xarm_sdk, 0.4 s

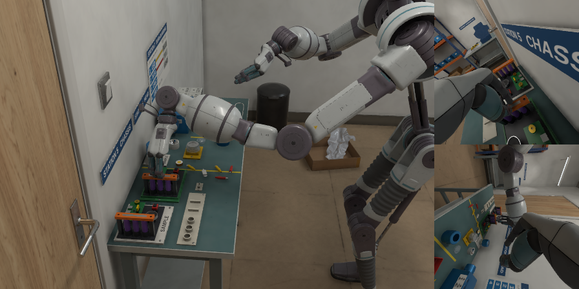R 605 -83 1073, 85 6 -53, 0 99 10, 12, tips 21 35 153, 23 81 154, 9 54 92. L 849 354 905, 3 1 -100, 1 -100 -1, 0, tips 21 -48 152, 33 -68 153, 9 -68 152. Base. Camera 504 1615 1807, 10 -85 -52, -99 -11 -1
right.set_servo_cartesian([604.5, -83.2, 1073.1, 169.3, 57.4, 171.2])
right.set_gripper_position(85)
right.move_thumb(21.5, 35.5, 152.9)
right.move_index(23.2, 81.1, 154.4)
right.move_middle(8.9, 54.3, 92.3)
left.set_servo_cartesian([848.6, 353.6, 905.3, -179.3, -1.7, 0.7])
left.set_gripper_position(0)
left.move_thumb(21.0, -47.6, 152.5)
left.move_index(33.0, -67.7, 153.4)
left.move_middle(8.8, -68.3, 152.1)
base.move(0.0, 0.0, 0.0)

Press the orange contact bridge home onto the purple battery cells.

right.set_servo_cartesian([609.6, -81.7, 1073.0, 169.4, 57.3, 171.3])
right.set_gripper_position(84)
right.move_thumb(21.4, 35.6, 152.9)
right.move_index(23.2, 81.3, 154.4)
right.move_middle(8.9, 54.3, 92.4)
left.set_servo_cartesian([848.4, 351.8, 908.6, -180.2, 0.2, 0.4])
left.set_gripper_position(177)
left.move_thumb(21.0, -34.0, 153.2)
left.move_index(34.1, -82.2, 154.3)
left.move_middle(8.8, -82.6, 154.4)
base.move(0.1, 0.1, 0.0)
